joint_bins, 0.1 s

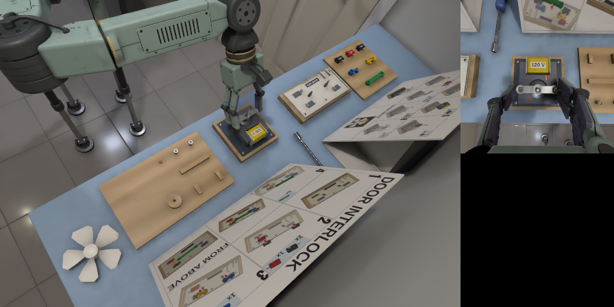R joints 7 106 -84 98 -98 89 80, 690 376 73, 41 9 -91, 22 -98 0, 74. Torso joints 591. Camera 979 96 642, -32 31 -90, 42 89 16

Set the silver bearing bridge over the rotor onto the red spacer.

128 128 128 128 128 128 128 182 128
